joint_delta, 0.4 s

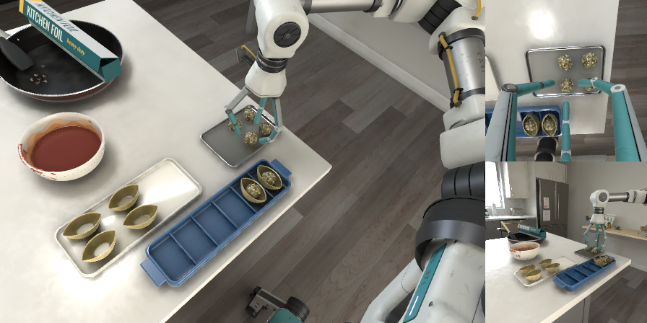R joints 120 55 -111 109 -77 85 0, 473 -209 53, 1 0 -100, -64 -77 0, 55, tips 0 -34 199, 29 17 199, -29 17 199. Torso joints 299. Base. Camera 235 261 656, 27 -51 -81, -77 -62 14

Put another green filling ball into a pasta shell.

R479500494506481480506471t500516500i486492500m514492500 B500500500
